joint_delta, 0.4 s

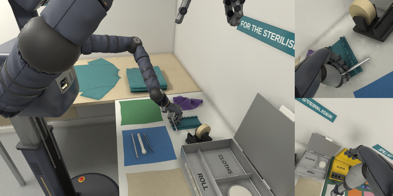R joints 128 26 -78 58 -96 101 -148, 596 -188 1512, 0 0 -100, 100 0 0, 96, tips 15 -12 123, 21 106 124, 4 106 125, -13 107 122, -28 104 102. L joints 80 33 -121 90 33 -54 104, 588 189 872, 0 0 -100, -97 -23 0, 8, tips 16 -34 124, 21 -57 125, 4 -56 125, -12 -55 122, -28 -60 109. Torso joints 812. Base. Camera 496 -663 1611, -6 83 -56, 100 6 -1

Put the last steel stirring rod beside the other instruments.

Rt500500500 L500500500500500500500492t500494499i500505499m500502500r500504500l501509500 B500500500
